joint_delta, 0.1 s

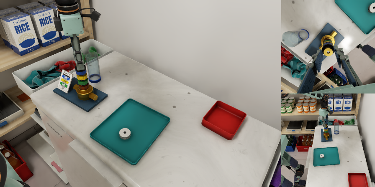R joints -27 33 14 91 -9 58 72, 453 321 185, 0 -1 -100, -47 -88 1, 36. Torso joints 412. Base. Camera 97 -269 605, 58 48 -66, 65 -76 3

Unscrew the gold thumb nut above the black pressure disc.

R448493429504542491764500 B500500500
